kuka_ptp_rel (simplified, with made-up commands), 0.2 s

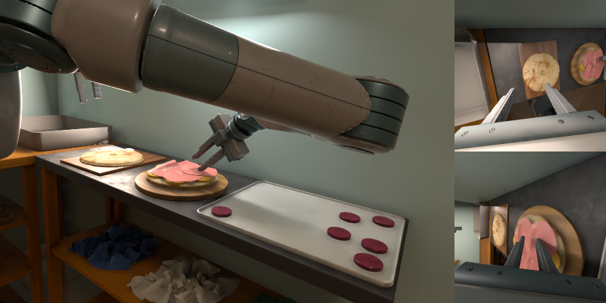R joints 64 63 -75 110 -78 43 -126, 601 -206 74, 25 70 -67, -23 -63 -75, 30. L joints 105 44 -100 76 -65 88 20, 684 292 224, -6 -26 -96, -21 -94 27, 80. Torso joints 656. Base. Camera -198 -564 307, 92 32 -22, 34 -94 8

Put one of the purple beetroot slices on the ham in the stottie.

R: PTP_REL {A1 0.20, A2 -0.18, A3 0.09, A4 -0.02, A5 -0.10, A6 0.20, A7 0.33}
